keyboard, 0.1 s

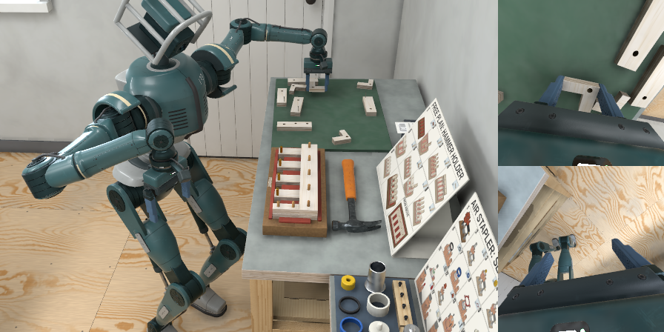R -224 857 1086, 0 100 0, -59 0 -81, 110. L 246 990 1993, 0 100 0, -100 0 8, 62. Base. Camera 1899, -2 56 83, 100 3 0

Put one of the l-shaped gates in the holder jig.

L> a2 r22 s3 e1 x9
